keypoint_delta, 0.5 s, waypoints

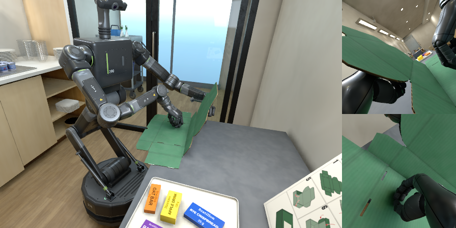R 46 543 982, -5 100 2, 97 6 -23, 2, tips 17 42 120, 22 57 122, 6 61 122, -10 40 63, -21 39 57. L 213 499 966, -13 69 -71, 11 73 68, 0, tips 15 -41 124, 24 -50 125, 6 -49 125, -10 -41 61, -22 -41 55. Base. Camera 557, 2 43 90, 100 -5 0

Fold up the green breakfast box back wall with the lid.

R500508499522501494513498496t502517494i499493499m499489499r500500494l500500496 L472487500502500501502500501t500496499i500501500m500501499l500500500 B500500500
